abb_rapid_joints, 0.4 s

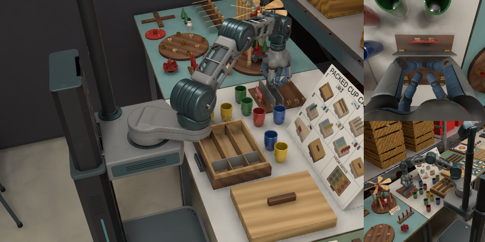R joints 27 -63 54 59 0 67 -9, 623 221 83, 0 0 -100, 70 71 0, 23, tips 0 -21 157, 21 0 157, 0 21 157, -21 0 157. Torso joints 589. Base. Camera -40 -1197 1142, 14 77 -63, 97 -24 -7
MoveAbsJ [27.1,-62.5,54.2,58.9,-0.4,67.0,-9.4], vmax, fine, tool0;
g_MoveTo 22.5;
Set_thumb [0.0,-20.8,157.4];
Set_index [20.6,0.0,157.4];
Set_middle [0.0,20.8,157.3];
Set_ring [-20.7,0.0,157.4];
Set_torso [588.8];
Set_base [0.0,0.0,0.0];

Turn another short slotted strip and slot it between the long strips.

MoveAbsJ [27.7,-63.2,56.2,60.2,-0.4,63.4,-9.3], vmax, fine, tool0;
g_MoveTo 8.1;
Set_thumb [0.0,-12.3,157.5];
Set_index [12.6,0.0,157.5];
Set_middle [0.0,12.8,157.4];
Set_ring [-12.7,0.0,157.5];
